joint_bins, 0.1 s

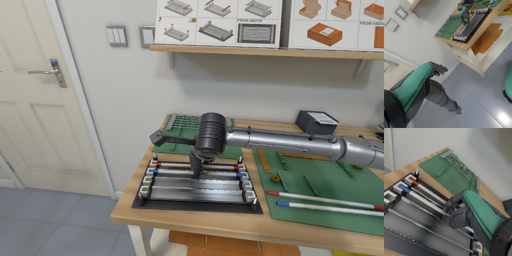R joints 108 38 -92 112 55 -82 84, 564 -68 852, 1 2 -100, 99 -13 0, 6, tips 15 37 124, 24 57 125, 6 57 125, -10 43 56, -22 42 51. L joints 111 125 -60 131 124 -83 -18, 304 386 1011, 0 1 -100, -86 50 1, 96, tips 15 12 123, 21 -106 124, 4 -106 125, -13 -107 122, -28 -104 102. Torso joints 138. Base. Head -6 14. Camera 217 -10 1198, 86 -10 -49, -10 -99 3

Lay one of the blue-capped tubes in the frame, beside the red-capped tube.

128 128 128 128 128 128 128 22 128 127 128 128 128 128 128 128 128 128 128 128 128 128 128 128 128 128 128 128 128 128 255 128 128 128 128 128 128 128 128 128 128 128 128 128 128 128 128 128 128 128 128 128
